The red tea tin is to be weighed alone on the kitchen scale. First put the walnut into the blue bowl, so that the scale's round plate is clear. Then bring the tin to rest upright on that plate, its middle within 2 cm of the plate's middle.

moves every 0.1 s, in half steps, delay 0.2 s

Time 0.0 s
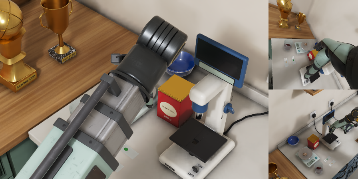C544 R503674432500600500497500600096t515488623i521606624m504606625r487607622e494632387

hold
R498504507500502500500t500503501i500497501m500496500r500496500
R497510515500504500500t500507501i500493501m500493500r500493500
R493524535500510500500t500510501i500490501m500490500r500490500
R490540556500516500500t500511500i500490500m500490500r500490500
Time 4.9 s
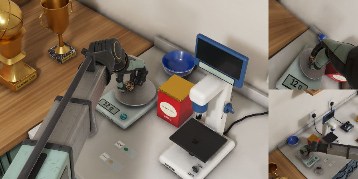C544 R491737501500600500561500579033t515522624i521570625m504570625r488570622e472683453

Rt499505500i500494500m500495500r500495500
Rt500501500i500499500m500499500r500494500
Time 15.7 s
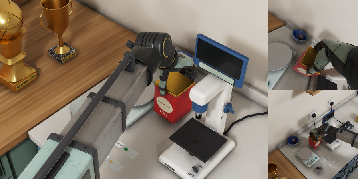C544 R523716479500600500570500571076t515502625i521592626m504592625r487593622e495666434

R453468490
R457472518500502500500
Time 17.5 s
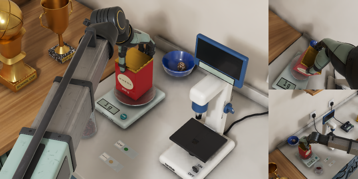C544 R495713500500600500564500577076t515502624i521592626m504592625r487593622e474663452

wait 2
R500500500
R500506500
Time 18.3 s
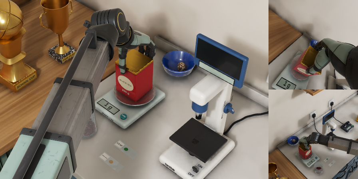C544 R495715500500600500564500577076t515502624i521592626m504592625r487593622e474665452

R500510500
R500498500
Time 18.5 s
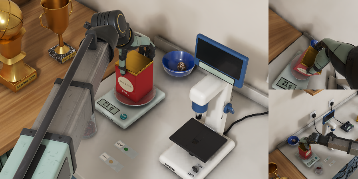C544 R495716500501600500564500577076t515502624i521592626m504592625r488593622e474665452

hold
hold
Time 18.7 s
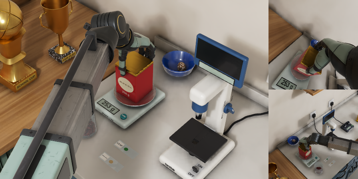C544 R495716500501600500564500577076t515502624i521592625m504592625r488593622e474666452

hold
hold
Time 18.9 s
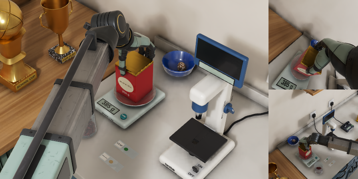C544 R495716500501600500564500577076t515502624i521592625m504592625r488593622e474665452

hold
hold
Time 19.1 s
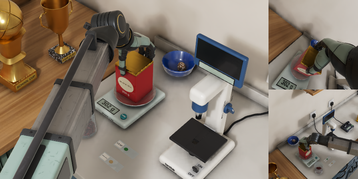C544 R495716500501600500564500577076t515502624i521592625m504592625r488593622e474665452

Rt500507501i500496501m500498500r500499500
R501496502t500499500i500501500m500500501r500501500
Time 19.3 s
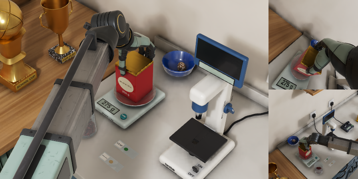C544 R495716500501600500564500577076t515502624i521592625m504592625r488593622e474665452

R501494502m500501500
R500492500r500501500
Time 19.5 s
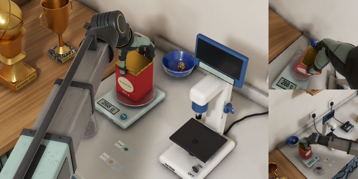C544 R495716500501600500564500577078t515501625i521593626m504593626r488593622e474665452

R500484500501500502500t499500500i500501500m500501500r500501500
R500474500t500499500i500502500m500502500r500502500
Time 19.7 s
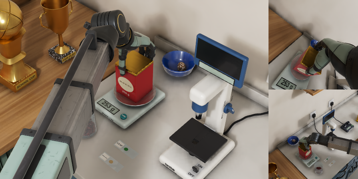C544 R495715500501600500564500577079t515499624i521594625m504594626r488594622e474665452

R500454500t500495500i500506500m500505500r500505500
R500440497t500492500i500508500m500508500r500508500
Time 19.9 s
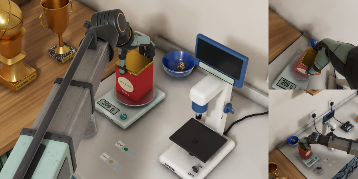C544 R495714500500600500564500577081t515499624i521595625m504594626r488595622e474664452

R497436484t500490499m500510500r500510500
R493440470i500505499
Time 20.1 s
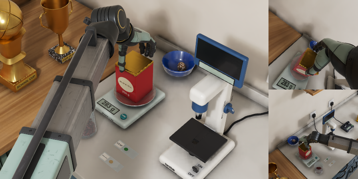C544 R495709500500600501564500577091t515494624i521601625m504599626r488599622e474660452

R486444452
R482446442
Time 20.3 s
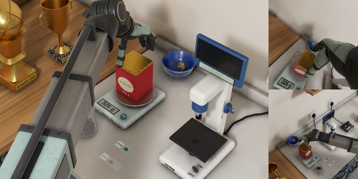C544 R495704498500600501564500577096t515489623i521604625m504605626r488606622e474655450

R483454443498500501500
R487462451
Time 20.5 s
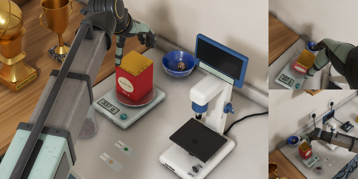C544 R493699493500600501564500577096t515488623i521605624m504606626r488606622e473651445

R490474467
R493482480
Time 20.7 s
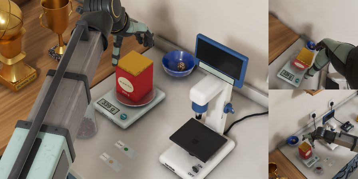C544 R492696490500600500564500577096t515488623i521605624m504606626r488606622e472650443

R497492490
hold
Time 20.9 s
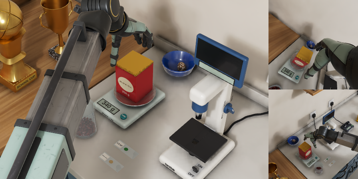C544 R491694486499600500564500577096t515488623i521605624m504606626r488606622e471647439

hold
hold
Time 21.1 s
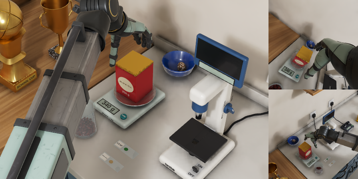C544 R491693486499600500564500577096t515488623i521605624m504606626r488606622e471647438

hold
hold
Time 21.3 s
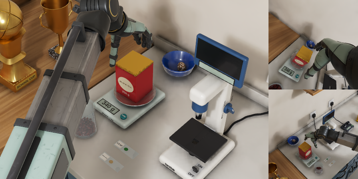C544 R491693486499600500564500577096t515488623i521605624m504606626r488606622e471647438

hold
hold
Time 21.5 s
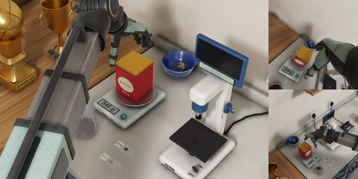C544 R491693486499600500564500577096t515488623i521605624m504606626r488606622e471647438

hold
hold
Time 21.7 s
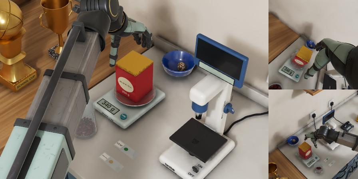C544 R491693486499600500564500577096t515488623i521605624m504606626r488606622e471647438

hold
hold
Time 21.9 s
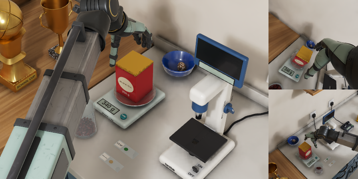C544 R491693486499600500564500577096t515488623i521605624m504606626r488606622e471647438

done
